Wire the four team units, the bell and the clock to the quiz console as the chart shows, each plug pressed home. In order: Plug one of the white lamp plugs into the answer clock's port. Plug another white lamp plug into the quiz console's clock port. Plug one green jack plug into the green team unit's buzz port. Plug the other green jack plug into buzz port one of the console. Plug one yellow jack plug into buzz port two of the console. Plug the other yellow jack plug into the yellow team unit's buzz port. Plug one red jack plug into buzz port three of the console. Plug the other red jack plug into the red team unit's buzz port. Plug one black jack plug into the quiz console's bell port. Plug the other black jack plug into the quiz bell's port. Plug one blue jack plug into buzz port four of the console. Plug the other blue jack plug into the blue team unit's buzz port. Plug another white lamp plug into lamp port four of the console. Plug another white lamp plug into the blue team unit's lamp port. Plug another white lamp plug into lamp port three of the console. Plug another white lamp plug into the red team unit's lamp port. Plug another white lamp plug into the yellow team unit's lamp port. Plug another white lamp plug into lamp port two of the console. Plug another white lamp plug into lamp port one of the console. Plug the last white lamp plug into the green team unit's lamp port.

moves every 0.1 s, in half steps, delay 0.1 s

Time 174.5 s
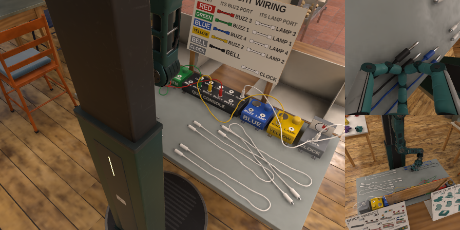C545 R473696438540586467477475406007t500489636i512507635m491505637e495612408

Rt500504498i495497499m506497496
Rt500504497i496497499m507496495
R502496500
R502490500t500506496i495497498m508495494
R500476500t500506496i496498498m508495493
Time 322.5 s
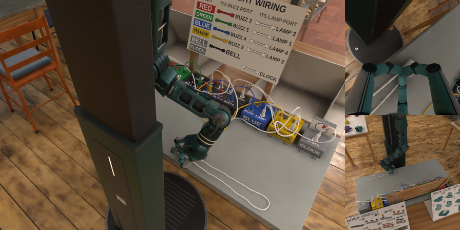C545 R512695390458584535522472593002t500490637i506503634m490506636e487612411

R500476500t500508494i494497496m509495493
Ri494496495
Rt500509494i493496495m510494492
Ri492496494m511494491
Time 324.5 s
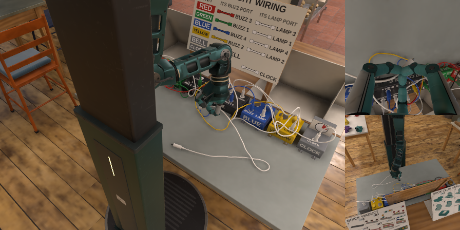C545 R538673433482595526459469586001t500491638i505503635m491505637e484611400

R510466571508476471500i482490482
R508466570506476471500i483490483m521488480
R507466568506478473500t500516487i485491486m519489483
R508462570508478473500t500516488i486492487m518490484
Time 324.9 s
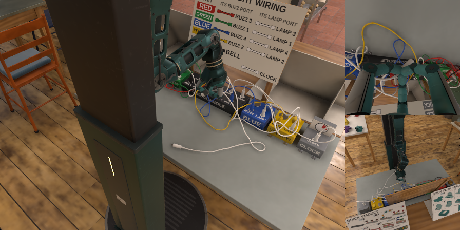C545 R541666450499596529437477574001t500491638i505503635m491505637e488611397

R508462570508478471500t500516487i485491486m519489482
R510464569508478471500t500515488i486492487m518490484
R510466571506478471500t500516487i485491486m519489482
R508470574506480469500t500516488i486492487m518490484
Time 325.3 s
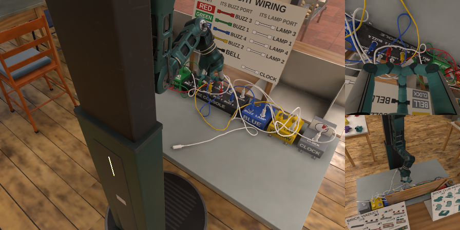C545 R543659463512593534424487564001t500491638i505503635m491505637e491612397

R504476574506480469500
R502486572506480469500
R497498569506480469500
R491510564504478471500
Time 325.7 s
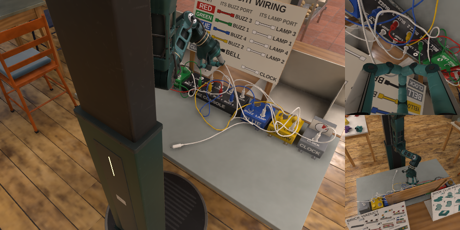C545 R544654478527588540415503552000t500491638i505503635m491505638e494612402

R486520558504476473500
R482524547503478477500
R482522533502484484500t500517487i485491486m519489482
R490512517503490492500t500516487m518489483
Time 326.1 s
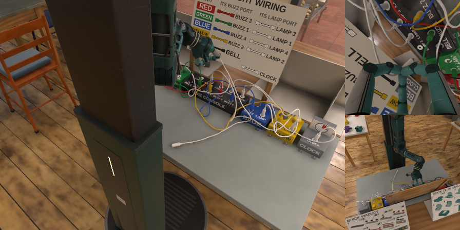C545 R542657491537580547410519538000t500491638i505503635m491505638e496612405

R497504505502496498500i485492487
R500502498
hold
hold
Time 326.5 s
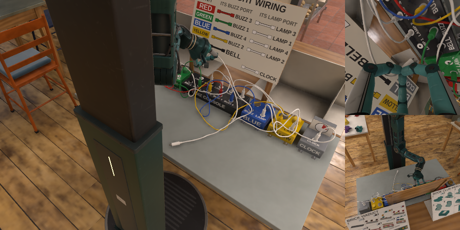C545 R541658493538579549409522534000t500491638i505503635m491505638e496612405

hold
R499522506501494490500
R495546511503486479500
R491558511504482473500
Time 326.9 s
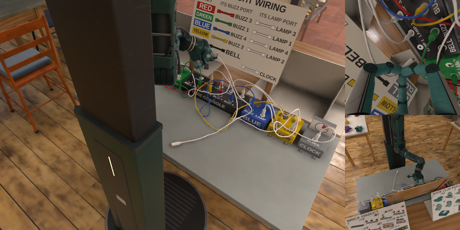C545 R541661494540577550409526532000t500491638i505503635m491505638e496612405

R491554509505482475500t500517487i484491485m519489482
R495542507502488484500t500518485i483490483m521488479
R498526502t500520483i481489480m523487476
R500512500i481489481m522487477
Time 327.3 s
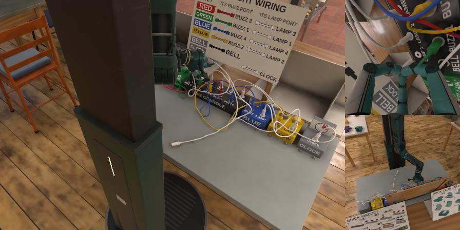C545 R540671496545569556411539524000t500491638i505503635m491505638e496612406

R500506500t500516487i485491486m518489483
hold
hold
hold
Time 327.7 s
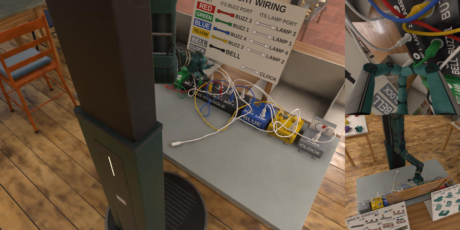C545 R540672496545569556411539524000t500491638i505503635m491505638e496612407

R500502500
R500506500
R500510500
R500512500500498498500
R500514500
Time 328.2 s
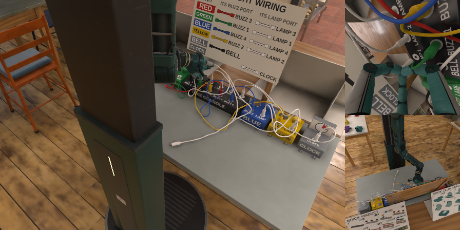C545 R540674496545569556411539523000t500491638i505503635m491505638e496612407

R500512500
R498510498
R495510495
R495512493t500517487i484491485m519489482
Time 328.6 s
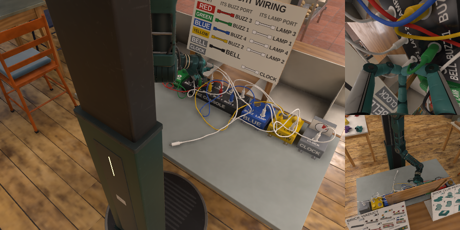C545 R539676496545569557411539523000t500491638i505503635m491505638e496612408

R497516492t500518485i483490483m521488479
R497518494t500520483i481489480m523487476
R497520494t500521482i480488479m524486475
R499524494
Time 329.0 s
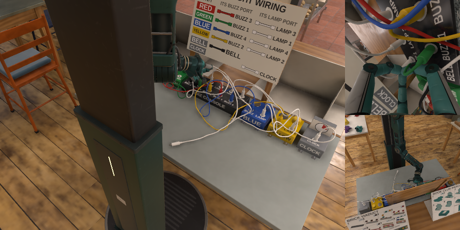C545 R538677495545568558411540523000t500491638i505503635m491505638e496612408

hold
hold
hold
R500506498498500500500t500519484i482490481m522487477
R500496498500500500500t500509491i492495491m512493487
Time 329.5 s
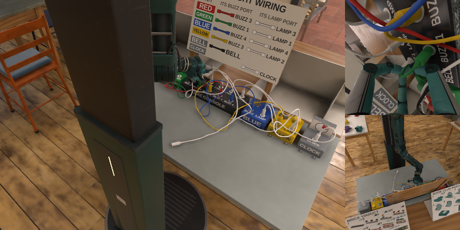C545 R538678495545568558411540523000t500491638i505503635m491505638e496612409

R502494500t500495498i506503499m499501496
R500492498t500489500i512507501m492504499
R490482487t500488500i514508502m491505499
R480474474t500492500i513508503m492505502
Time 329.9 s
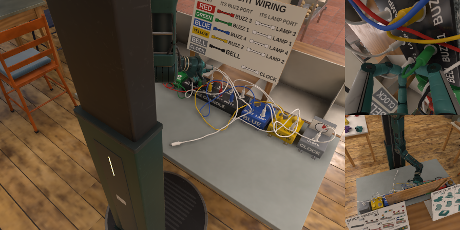C545 R539677495545568558411540523006t500487636i508505634m490506635e496612408

R473464465t500498499m497502501
R470456460500502500500i502501501
R480456454493510509500t500501500i498499500
R491462451484516518500i497498500
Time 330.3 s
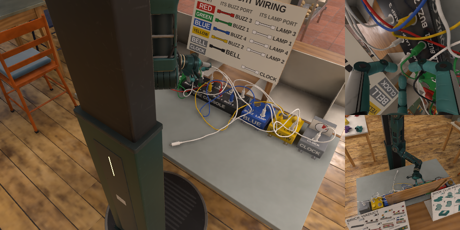C545 R533670488546568557411540524026t500479636i520512637m483510636e497612399

R493474448479518525500
R491488449478516527500
R491502449478514527500
R493510450478514527500
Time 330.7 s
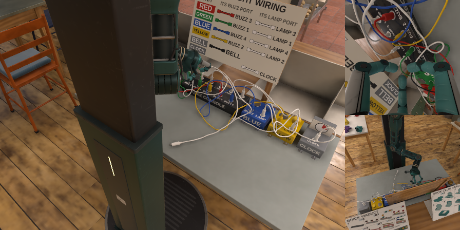C545 R531664477540581543409529530024t500480636i517510636m483510636e497611393

R497518452478514527500
R499522450478514529500
R499526450478514529500
R501526447480516529500
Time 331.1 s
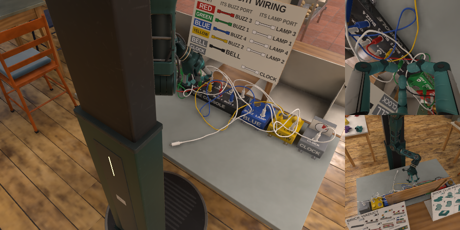C545 R530669465523595523408513536023t500480636i517510636m483510636e494611392

R500526443480516529500
R500522441480514529500
R497520438480514529500
R495518436482514529500
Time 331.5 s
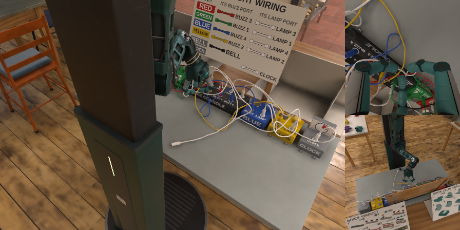C545 R529674454506599510410501544023t500480636i517510636m483510636e492611393

R491518433482514531500
R490518431482512531500
R490518427482512531500
R487520423482514531500
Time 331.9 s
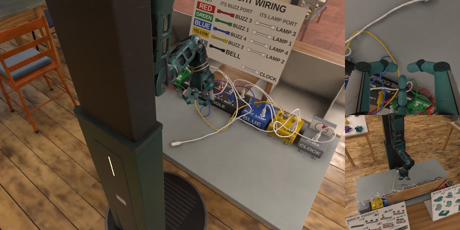C545 R527677440484599497416488553023t500480636i517510636m483510636e488611394

R485520421482516531500
R484520417482516529500
R480518412484516529500
R475518411484514529500
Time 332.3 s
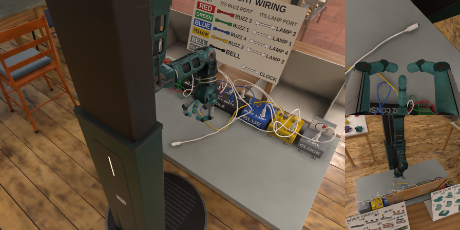C545 R524681423462592489426477564023t500480636i517510636m483510636e485611397

R475512423487512526500
R480508440491508519500
R489504467493504509500
R496502488
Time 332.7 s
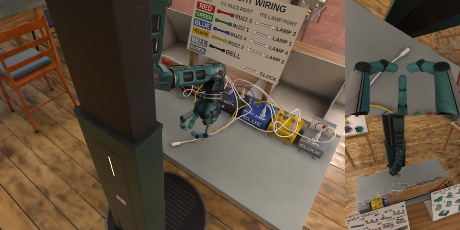C545 R518684407444582486438470572023t500480636i517510636m483510636e483611401

hold
hold
hold
R481524493500514500500
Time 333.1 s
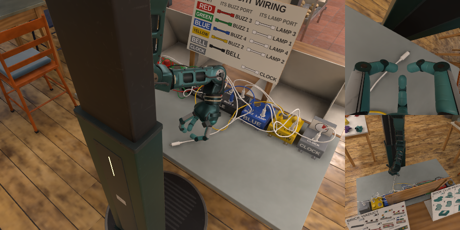C545 R518684405444581485438471573023t500480636i517510636m483510636e482611401

R464544485500528500500
R460548485500524500500
R473536494
R484526498500500500500
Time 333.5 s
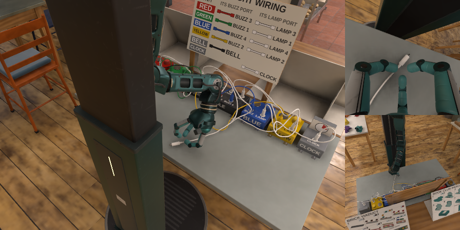C545 R511692403442581493449470581023t500480636i517510636m483510636e480611401

R492518499
R498512500
hold
hold
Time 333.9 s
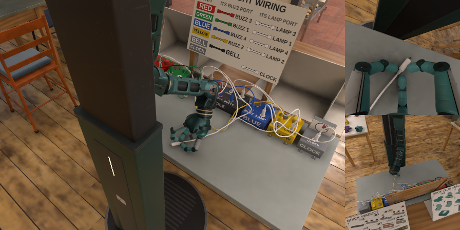C545 R510695403442581492448470580023t500480636i517510636m483510636e481611401

R502502500t500502500i498499500m502499500
Rt500504500i496497500m504498500
R502502500t500504500
Rt500504500i496497500m504498500
Rt500504500i496497500m504498500
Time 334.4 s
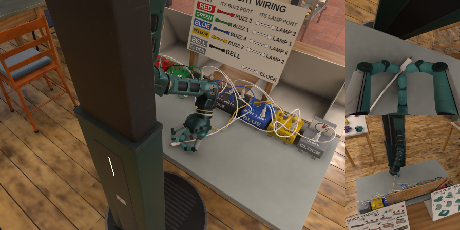C545 R510695403442581492448470580016t500483636i514508637m486508636e481611401

Rt500504500i496497500m504498500
Rt500504500i495497500m504498500
Rt500504500i495497500m504498500
Rt500499500i499500499m501500499
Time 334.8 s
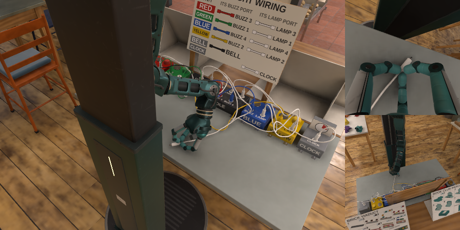C545 R510695403442581492448470580007t500488637i510506637m489506637e481611401

Rt500503497i495497496m505497496
R500502500
R500500500t500505497i495497497m506496496
R500494500i497498499m507496495
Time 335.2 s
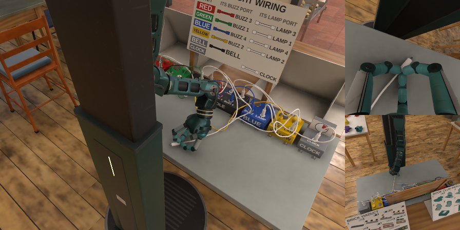C545 R510696403442581492448470580005t500488636i507504635m490506637e481611401

R500488500t500506497m508495495
R500476500i496498498m507496495
R500468500t500506497i495497497
R500476500t500506496i494497496m509495494
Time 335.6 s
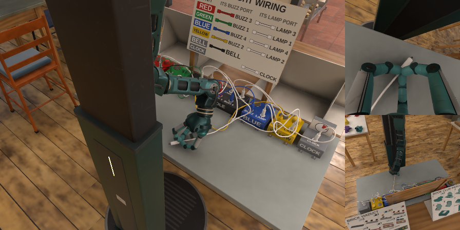C545 R510693403442581492448470580002t500489636i505503634m491505637e480611401

hold
Rt500508495i493496495m510494492
R500500500i492496494m511494491
hold
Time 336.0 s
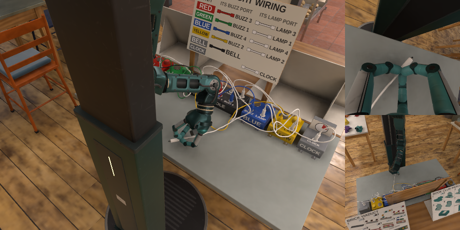C545 R510690403442581492448470580001t500489637i505503634m491505637e478610400

Rt500509493i491495493m513493490
R503498506500500498500
R516488540503494492500t500510493i490494492m514492489
R529478577506490483500t500511492i489494491m515492488
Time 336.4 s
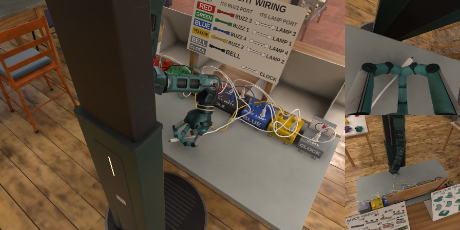C545 R511690404443582492448471580001t500490637i505503635m491505637e479610399

R530472599509486477500
R522468604511486474500t500512491i488493489m516491486
R515468605513484474500i487493489m517490486
R511468606514484472500t500513490i487492488m517490485
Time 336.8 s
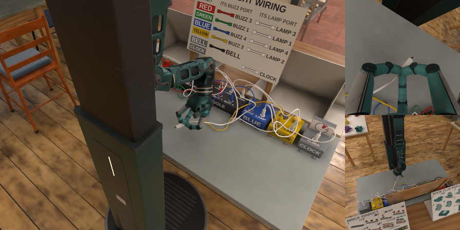C545 R516685421456589492437476574001t500490637i505503635m491505637e484611396

R508470600516486470500i486492488m518490484
R505470594516486470500t500514489i485492487m519489483
R502472589518486469500i485491486m519489482
R498472585518486467500t500515488i484491485
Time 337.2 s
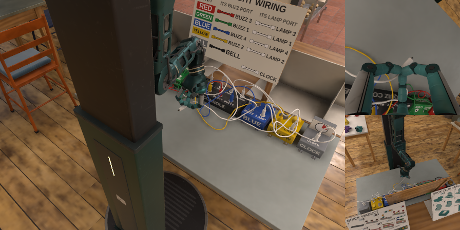C545 R518679442477597497425485564001t500490637i505503635m491505637e491611396

R495472583518488467500t500516488m520488481
R493472582518488469500t500516487i483490484m521488480
R489472580518486469500
R487472579518486469500t500515488i484491485m520489482
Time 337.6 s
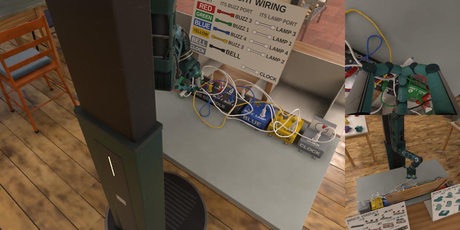C545 R518673460501600508417496555001t500490637i505503635m491505638e495612399

R484470577518488469500i485491486
R484470577518488469500i484491485
R486470577518488469500t500514489i485491487m519489483
R488472574518488469500t500515488i484491485m520489481
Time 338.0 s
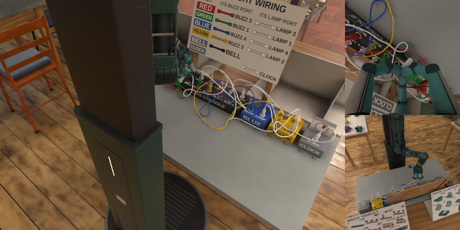C545 R516666477522595521412509547001t500490637i505503635m491505638e496612407

R490472570518488469500i485491487m519489483
R491472566518490469500i485491486
R494476555517490473500
R496482543511492480500
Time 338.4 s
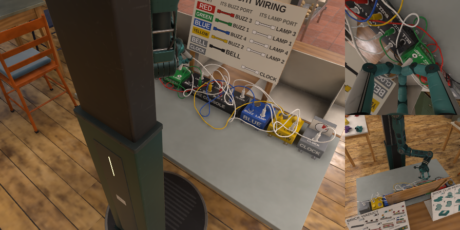C545 R514659493542583537413525542001t500490637i505503635m491505638e493612417

R497492523507496489500
hold
hold
hold
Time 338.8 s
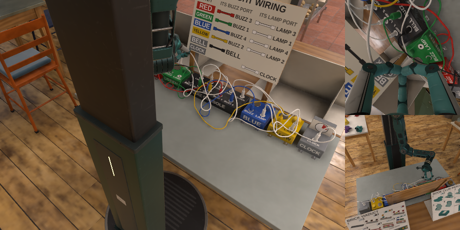C545 R513658498546578541414530541001t500490637i505503635m491505638e492611419

hold
hold
R491526491511496488500
R484550486517492479500
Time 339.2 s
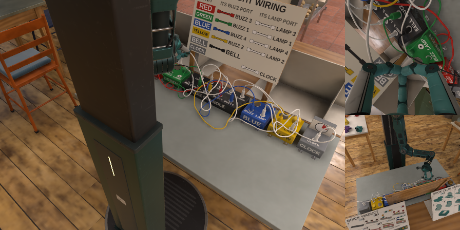C545 R513658498547578542414529541001t500490637i505503635m491505638e492611419

R492560499514494482500i484491485m520488481
R505554520
R507540521
R503526510t500517486i482490482m522487478
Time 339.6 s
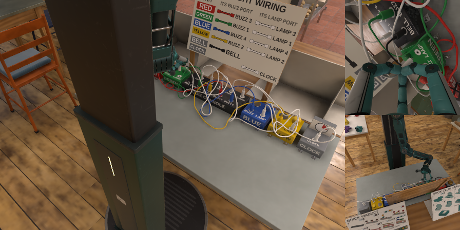C545 R512669499553569550416535541000t500490637i505503635m491505638e491611420

R500512502i483490483m521488479
Rt500515488i485491486m519489482
R500500498
hold
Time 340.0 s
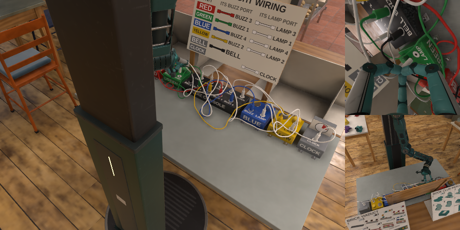C545 R512672499552569550415535541000t500490637i505503635m491505638e490611422

R500502500
hold
hold
hold
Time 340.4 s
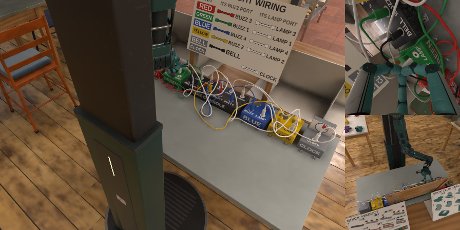C545 R512672499552569550415535541000t500490637i505503635m491505638e490611422

hold
hold
R500500498
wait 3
R500502500
R500506500
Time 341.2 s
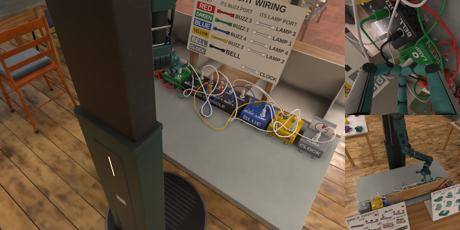C545 R512672499552569550415535541000t500490637i505503635m491505638e490611422

R500510500
R500512500
R500512500
R500512500
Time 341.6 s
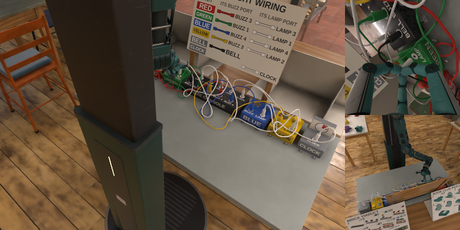C545 R512674499552569550416535541000t500490637i505503635m491505638e490611423

R498510498
R495510497
R497512496
R500516498t500516487i483490484m521488480
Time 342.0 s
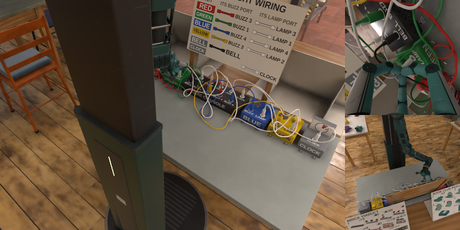C545 R512676499552569550416535541000t500490637i505503635m491505638e489610424

R500518498t500518484i480489480m523486476
R499520496t500519483i479488478m525486474
R499522496
hold
